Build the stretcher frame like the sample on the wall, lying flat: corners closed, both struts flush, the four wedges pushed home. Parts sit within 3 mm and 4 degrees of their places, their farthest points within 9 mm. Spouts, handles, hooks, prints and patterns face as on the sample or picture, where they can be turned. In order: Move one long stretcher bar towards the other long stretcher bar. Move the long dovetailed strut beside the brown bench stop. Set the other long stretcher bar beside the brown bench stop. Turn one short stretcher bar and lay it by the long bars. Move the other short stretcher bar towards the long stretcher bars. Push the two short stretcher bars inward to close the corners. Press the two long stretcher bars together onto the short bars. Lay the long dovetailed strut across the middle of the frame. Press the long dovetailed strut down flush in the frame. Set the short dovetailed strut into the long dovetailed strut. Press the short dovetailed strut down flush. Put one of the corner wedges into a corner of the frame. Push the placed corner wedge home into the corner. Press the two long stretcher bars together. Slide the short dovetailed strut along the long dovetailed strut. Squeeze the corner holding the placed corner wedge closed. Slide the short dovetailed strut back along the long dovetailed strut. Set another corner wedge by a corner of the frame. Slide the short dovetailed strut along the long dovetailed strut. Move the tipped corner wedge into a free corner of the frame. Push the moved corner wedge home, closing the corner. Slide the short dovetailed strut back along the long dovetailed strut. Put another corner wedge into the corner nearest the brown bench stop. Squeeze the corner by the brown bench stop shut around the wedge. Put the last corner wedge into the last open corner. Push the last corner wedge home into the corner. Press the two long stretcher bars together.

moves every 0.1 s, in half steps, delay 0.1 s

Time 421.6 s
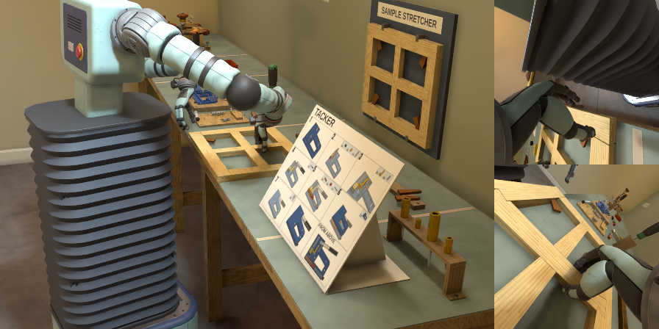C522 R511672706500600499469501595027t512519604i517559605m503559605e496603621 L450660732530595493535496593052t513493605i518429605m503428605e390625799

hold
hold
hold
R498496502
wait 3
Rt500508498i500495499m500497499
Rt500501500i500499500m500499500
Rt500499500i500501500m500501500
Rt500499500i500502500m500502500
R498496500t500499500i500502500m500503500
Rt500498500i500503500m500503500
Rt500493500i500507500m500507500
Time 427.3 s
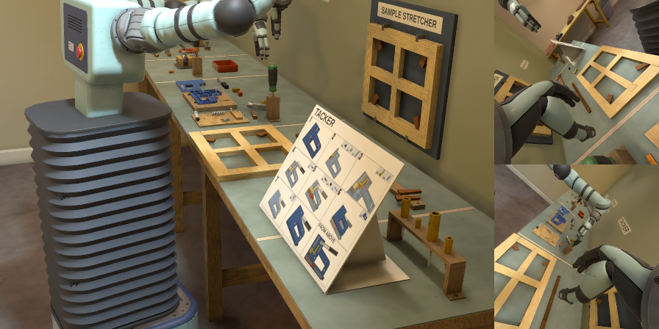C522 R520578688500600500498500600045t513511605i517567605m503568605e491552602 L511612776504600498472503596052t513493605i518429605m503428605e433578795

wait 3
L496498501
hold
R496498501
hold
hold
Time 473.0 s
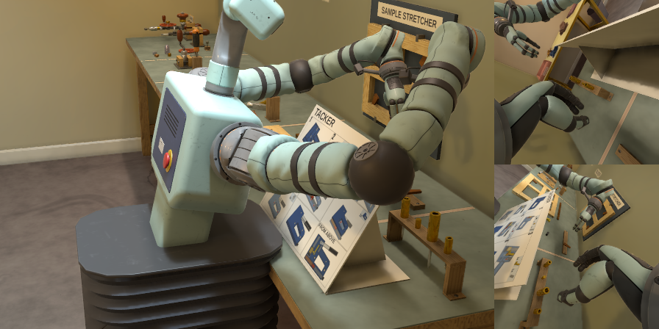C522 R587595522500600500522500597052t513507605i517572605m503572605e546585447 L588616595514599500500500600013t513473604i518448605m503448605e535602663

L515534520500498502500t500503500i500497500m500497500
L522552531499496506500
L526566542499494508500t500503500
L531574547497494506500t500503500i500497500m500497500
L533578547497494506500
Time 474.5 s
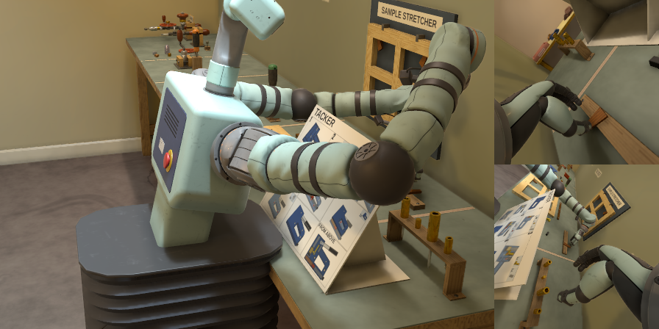C522 R588595522500600500522500597052t513507605i517572605m503572605e546585448 L606659620500600497489503599032t512483604i518438605m503438606e535622657

hold
L496500501
L496514499
L496528497
L496532499
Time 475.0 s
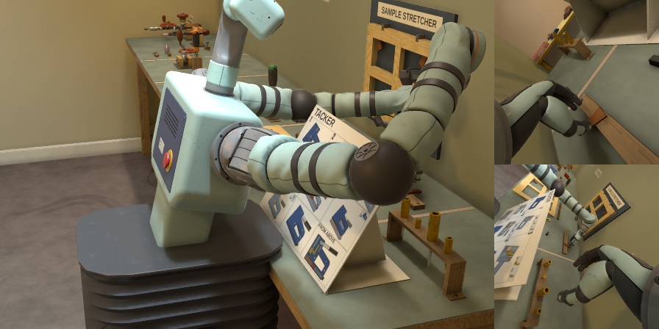C522 R587595522500600500522500597052t513507605i517572605m503572605e546585448 L606661620500600497489503599033t512483604i518438605m503438606e535623657

L496530499500498500500
L496526499
L496522501
L498512502
hold
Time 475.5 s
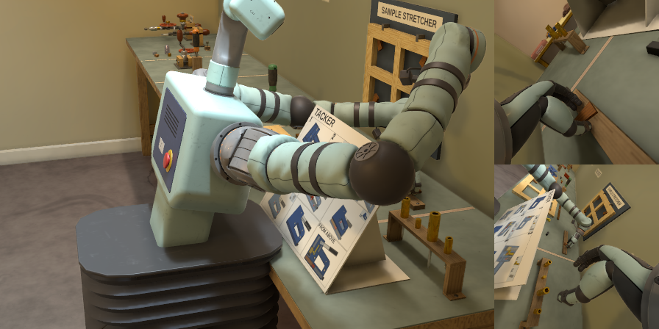C522 R587595522500600500522500597052t513507605i517572605m503572605e546585448 L606669619500600497488503599033t512483604i518438605m503438606e535627656

Lt500501500
Lt500497500i500502500m500503500
Lt500495500i500504500m500506500
Li500504500
Lt500495500i500504500m500506500
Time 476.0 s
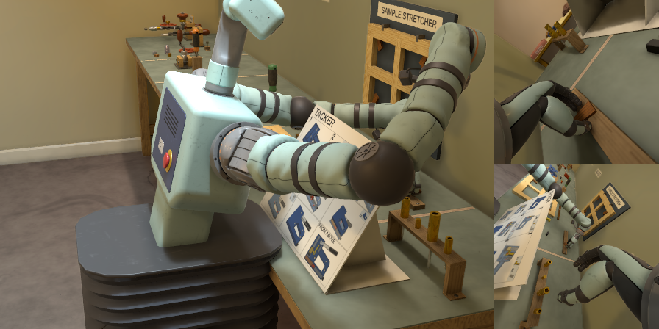C522 R587595522500600500522500597052t513507605i517572605m503572605e546585448 L606669619500600498488502599030t513482604i518439605m503440606e535627655

Lt500495500i500504500
Lt500495500i500504500
Lt500495500i500504500
Lt500495499i500502500m500502499
Lt501491498i500504499m500503499
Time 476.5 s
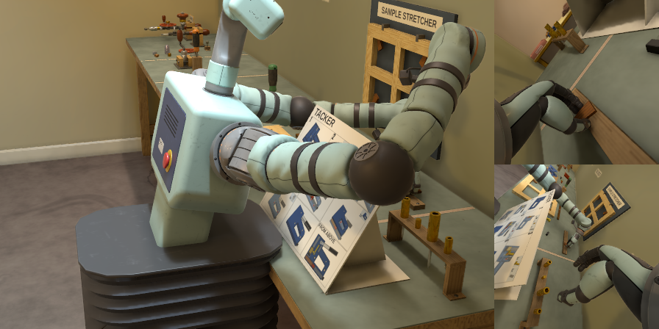C522 R587595522500600500522500597052t513507605i517572605m503572605e546585448 L606669619500600498488502599020t513479605i518446605m503446606e535627655

Lt501490498i500504499
Lm500504499
Lt500493498
Lt500493498i500504499m500504499
hold
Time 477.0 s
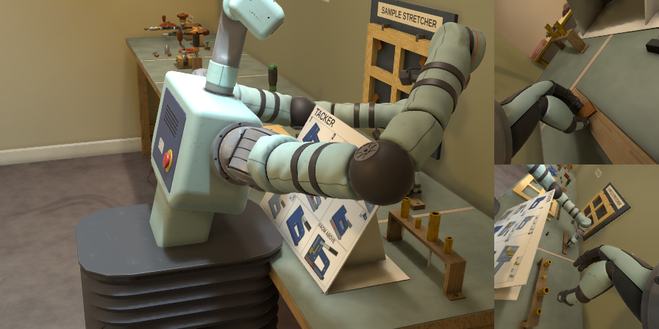C522 R587595522500600500522500597052t513507605i517572605m503572605e546585448 L606669619500600498488502599015t513476604i518447605m503448605e535627655

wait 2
L496498499t500494498
L492498499498496500500t500494499i499503499
L488498498498494500500
L486498500500494500500t501492498
L484500498500492500500i500503499
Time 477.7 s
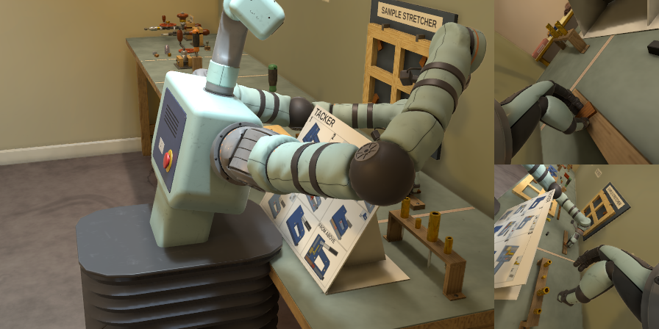C522 R588595522500600500522500597052t513507605i517572605m503572605e546585448 L606669619500600497486503599015t512476604i517448605m503449605e533628657

L484498498500492500500t501494498
L486498498500492500500t501495499i500503499
L486498498500492500500t500494499
L486498498498492500500t501493499i500504499
L486498498498492500500t501492498
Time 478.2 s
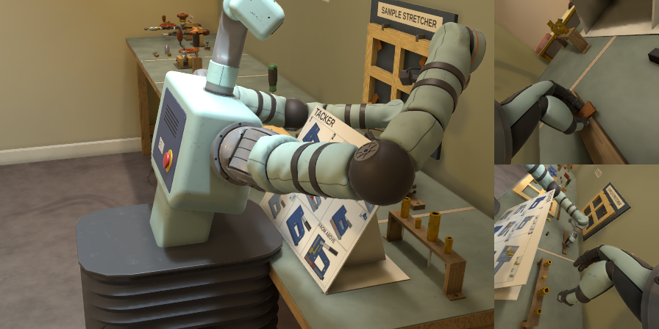C522 R588595522500600500522500597052t513507605i517572605m503572605e546585448 L602669618501600498479502598015t513476604i517447605m503449605e530630662

L488498500500494500500t501494498i500503499
L492500501500496500500t500498500i500501500m500501500
Lt500501500i500499500m500499500
Lt500502500m500498500
Lt500502500i500498500m500498500
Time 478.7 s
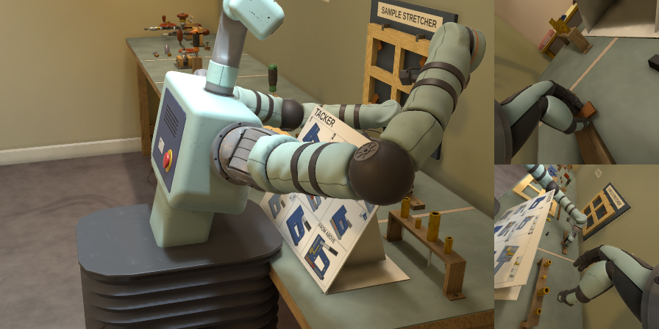C522 R587595522500600500522500597052t513507605i517572605m503572605e546585448 L600669618501600497474503597016t513476604i517447605m503448605e527631664

Lt500503500i500497500m500497500
Lt500507500i500494500m500493500
Lt500511500i500492500m500491500
Lt500511500i500494500
Lt500510500
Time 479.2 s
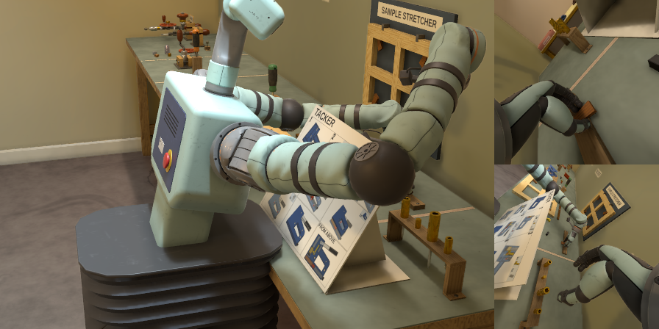C522 R587595522500600500522500597052t513507605i517572605m503572605e546585448 L600670618501600497474503597027t513481604i517441605m503441605e527631664

hold
Lt500505501
hold
Lt500502501
L496498501
L486500498501500496500t500501501
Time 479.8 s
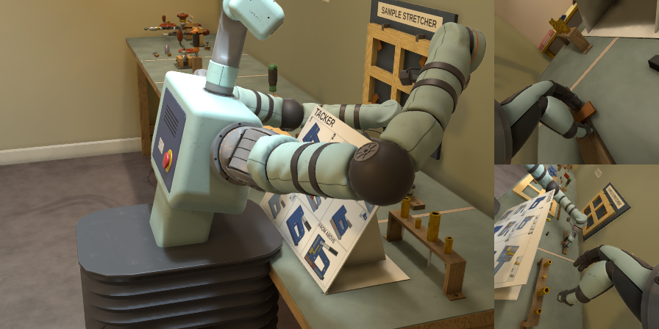C522 R587595522500600500522500597052t513507605i517572605m503572605e546585448 L600669618501600497474503597039t513488605i518437605m503437605e528631664

L476500496501500492500
L480500499t501499500
Lt502497500
Lt501496499
L498496500m501499500
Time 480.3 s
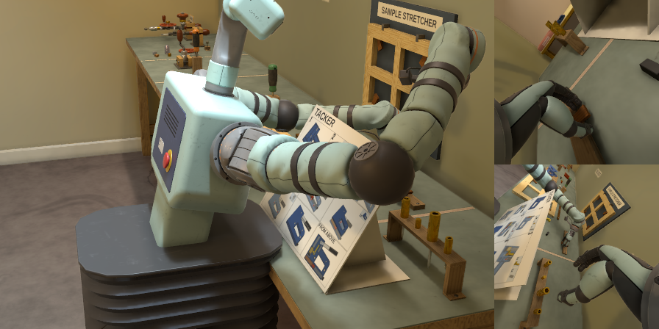C522 R587595522500600500522500597052t513507605i517572605m503572605e546585448 L597670617504600498474503597038t513488605i518437605m503437605e524633667

Lt500496500i500502501m500502500
L498498500t500498500i500501500m500501500
L498500500t500493499i500504499m500503499
L498500500t500499500i500502500m500501500
Lt500496499i500503500m500502500
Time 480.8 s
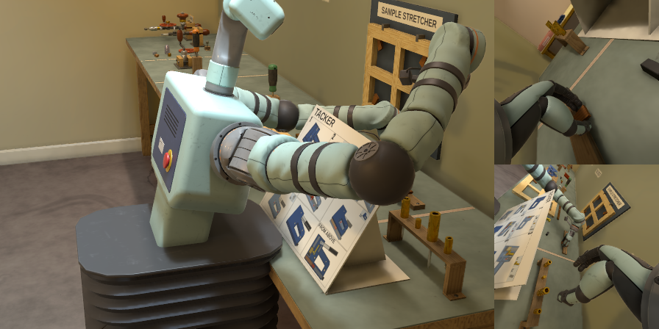C522 R587595522500600500522500597052t513507605i517572605m503572605e546585448 L597670617504600498474503597029t513482604i517440605m503439605e524633667

Lt500501500i500499500m500500501
Li500499500
Lt499499500i500502500m500502500
Lt500497501m500506500
Lt500496500i500504500
Lt500496500i500504500m500506499
L498498502t500495500i500504500m500506499
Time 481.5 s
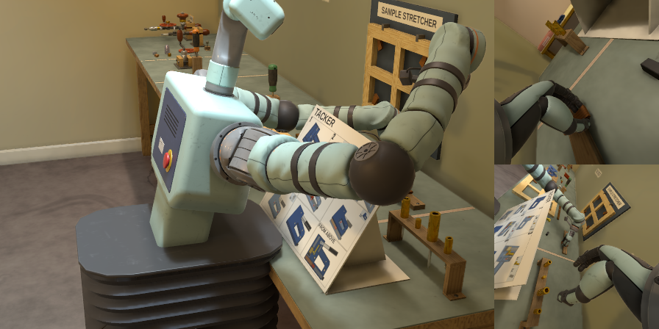C522 R587595522500600500522500597052t513507605i517572605m503572605e546585448 L598670617504600498474503597022t513478604i517444605m503445606e525633667

Li500504500m500506500
Lt500499500i500501500m500501500
Lt500491498i500505499m500502499
Lt501483494i500510496m500504497
Lt501485495i500509497
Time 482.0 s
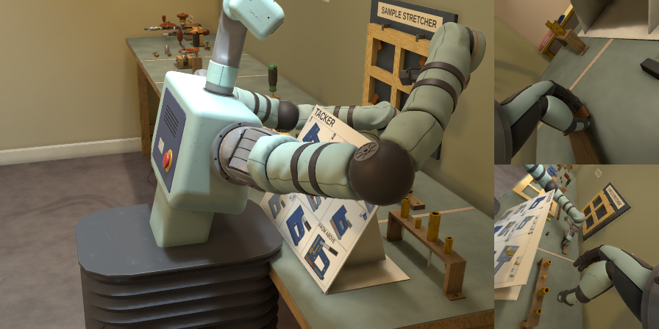C522 R587595522500600500522500597052t513507605i517572605m503572605e546585448 L597670617504600498474503597018t513477605i518446605m504447605e524633667

Lt501484495i500510497m500507498
hold
hold
hold
hold
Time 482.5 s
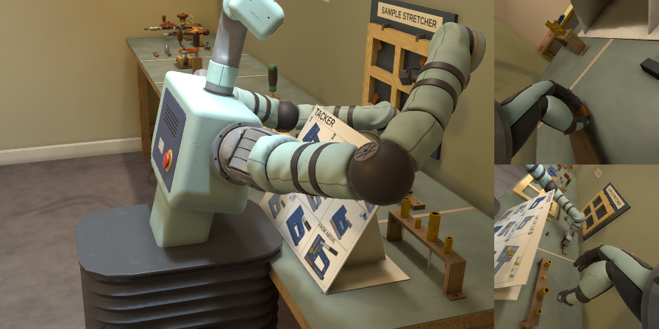C522 R587595522500600500522500597052t513507605i517572605m503572605e546585448 L597670617504600498474503597017t513476604i518446605m503447606e524633667

hold
Lt502485496i499510497
L500496502499500506500t502483494i499512496m500507497
L500494502498500512500t502480494i499513496m500508497
L500494502496500512500t502482494i499511496m500507497
L500494500496500512500t502480494i499513496
Lt502482494i499511496
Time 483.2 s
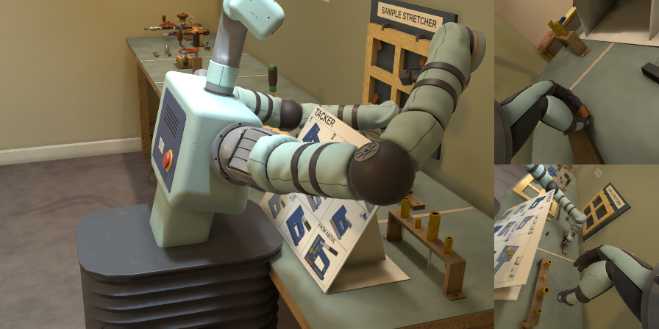C522 R588595522500600500522500597052t513507605i517572605m503572605e546585448 L598670617498600497474503597016t513476604i518447605m503448605e527631665

Lt502485495i500510497m500506498
hold
hold
L498488502
L498476502
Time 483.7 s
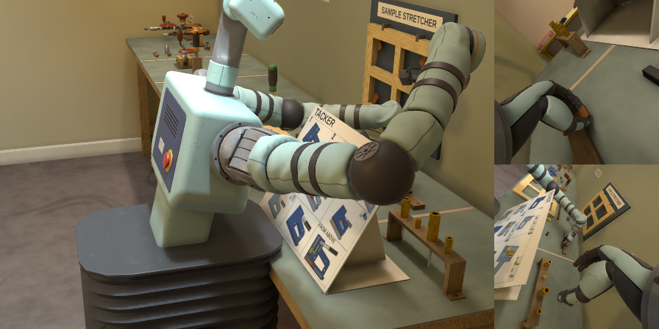C522 R587595522500600500522500597052t513507605i517572605m503572605e546585448 L598669617494600496474503597017t513476604i518447605m503448605e528631664

L498460502
L496450501
L496454499500500502500
L498464500
L498480502
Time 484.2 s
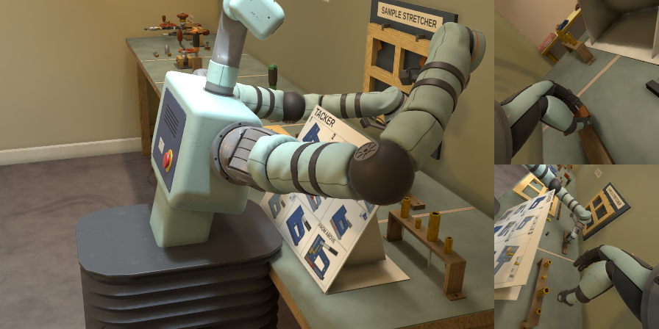C522 R587595522500600500522500597052t513507605i517572605m503572605e546585448 L598659617494600496474502597017t513476604i518447605m503448605e529626666

hold
hold
R496496501 L498496502
R494486501500500498500e504496503 L496486501500500498500e501488496
R494472499e502484502 L496470499e498472490
R492458499e503472505 L496454499e495460479
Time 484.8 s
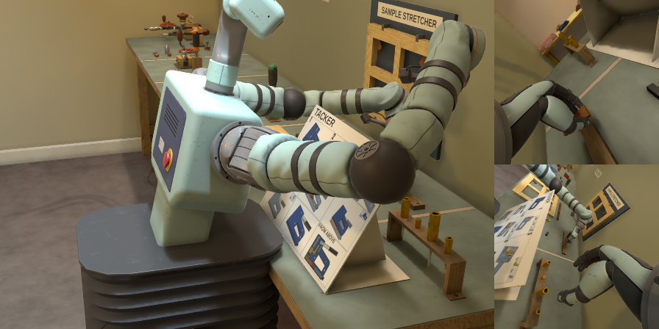C522 R587594522500600500522500597052t513507605i517572605m503572605e546584448 L598657617494600496474502597017t513476604i518447605m503448605e529623666

R492448499e505464507 L494446499500500498500e496454475
R494444501500500498500e507462509 L496444499e496450475
R498452502e505464507 L498454502e498452475
R500460502e503464507 L498462502e498456475
R500462502e501464506 L498462502e498458475
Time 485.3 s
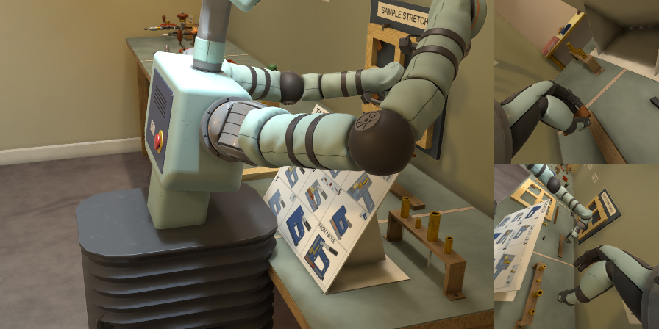C522 R586580522502600500522499597052t513507605i517572605m503572605e545574448 L597642617495600496474503597017t513476604i518447605m503448605e527610661

R498458502e503464507 L498458502e498456475
R498458502500500500500e503464507 L498458502e498454475
R498460502e501462506 L496460499e500456474
R498460502e501462506 L498462502e500458472
R500460502e501462506 L498462502t500484495m501506497e500456470
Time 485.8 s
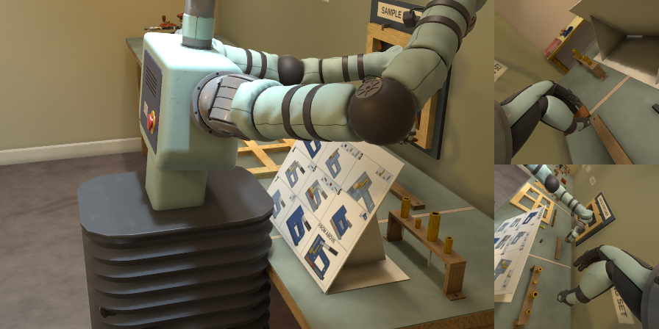C522 R587569522501600500522499598052t513507605i517572605m503572605e545563449 L597631617495600496474503597017t513476604i518447605m503448605e526598655

R500466502e499462506 L498468500500500502500e500458470
R500478502500500502500e499472504 L498480502e502468472
R500492502 Le501488480
hold
L498498502
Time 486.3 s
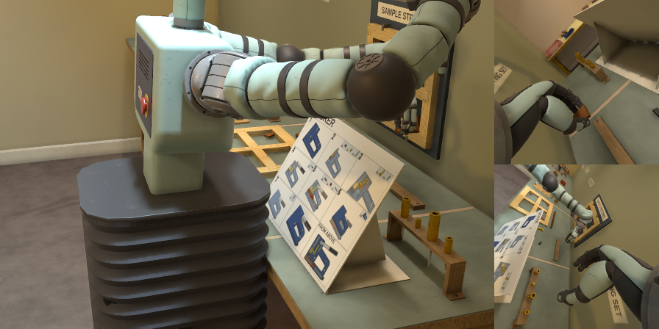C522 R587564522500600500522500598052t513507605i517572605m503572605e544554450 L597627617494600496474503597016t513476604i518447605m504448605e525590649

hold
R496494501
B500501499
B498509492
B494522480
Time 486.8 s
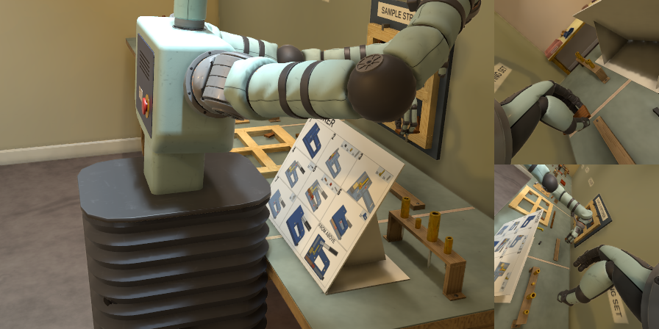C522 R587564522500600500522500597052t513507605i517572605m503572605e544555450 L598627617494600496475502597016t513476604i518447605m504448605e525590649

Lt502485496i499510497 B491536468
B489547459
B488554454
B487555452
B488552454
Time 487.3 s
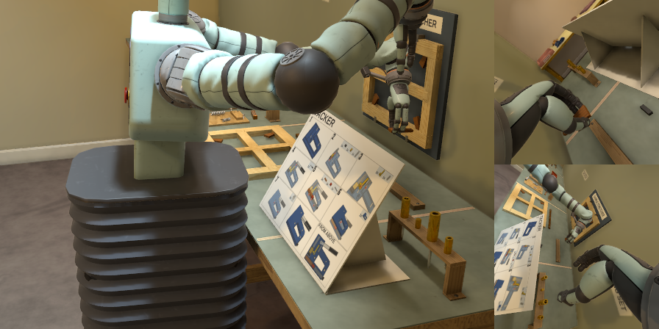C522 R568564527501600500536500593052t513507605i517572605m503572605e520554459 L593626619494600497489503599017t513477604i518447605m504448605e526590660

B489546460
B492535469
B495521481
B497509492
B494509491
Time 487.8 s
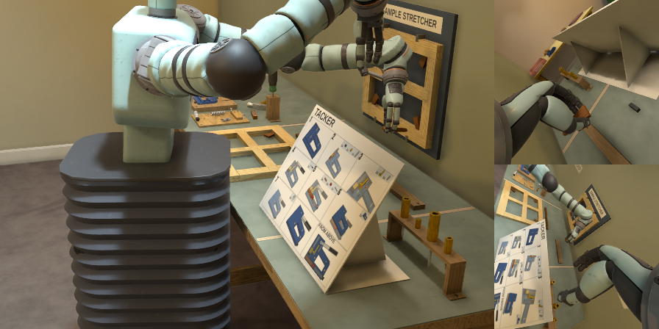C522 R555564533500600500547500588052t513507605i517572605m503572605e495555472 L590627621493600497501503600017t513477605i518447605m504448605e528590669

B487519480
B480532467
B475542458
B471547453
B470548452
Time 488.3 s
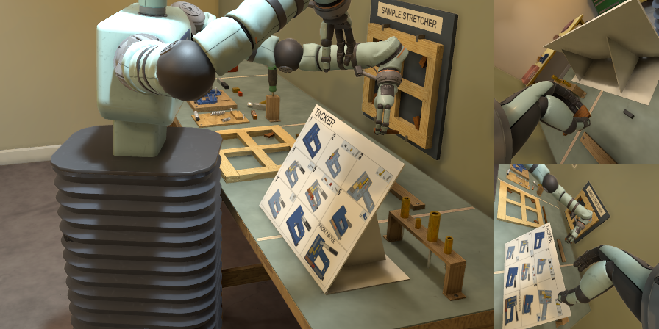C522 R537564535500600500556500583052t513507605i517572605m503572605e474554481 L582626619493600499512502599017t513477605i518447605m504448605e526591676

B472546455
B477539461
B483529470
B489517482
hold
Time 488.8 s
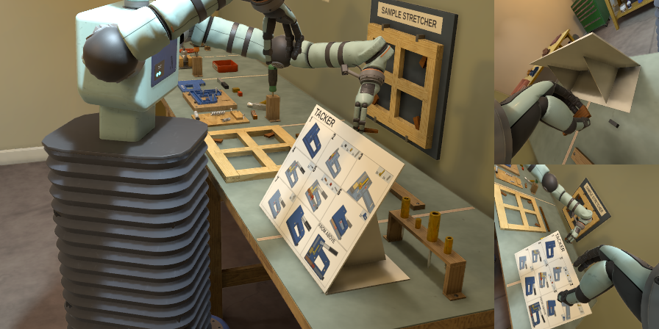C522 R515564544500600500568500573052t513507605i517572605m503572605e442555501 L571626621493600499526503597017t513477605i518447605m504448605e524590683

hold
hold
hold
hold
hold
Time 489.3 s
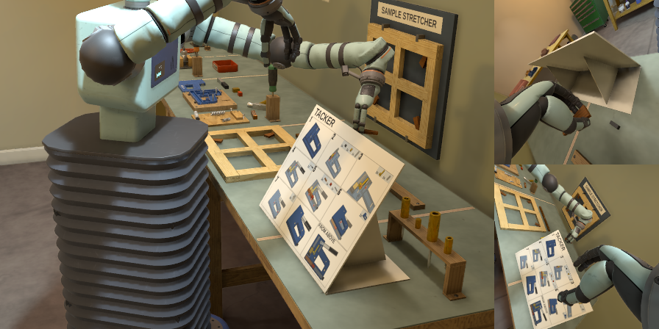C522 R514565542500600500568500573052t513507605i517572605m503572605e440555503 L570627619493600500526502596017t513477605i518447605m504448605e524590684

hold
hold
hold
R510496516i500499500 L486494516500500498500
R521490537t500506500i500496500m500498500 L468490536
